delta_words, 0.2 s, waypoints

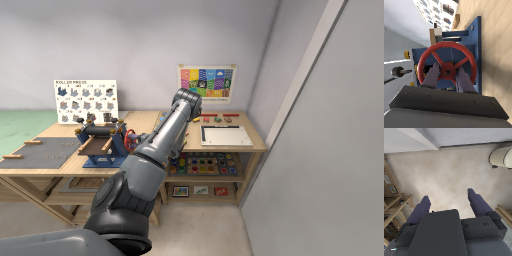R 299 342 -384, 0 100 0, 12 0 -99, 94. L -356 513 574, -95 8 30, 0 97 -25, 41. Base. Head 83 36. Camera 603, 0 59 80, 100 0 0

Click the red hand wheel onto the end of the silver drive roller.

R left 2 down 1 tipaway 0 L left 6 up 2 tipnear 1 cw 1 close 9 B500500500 E500500
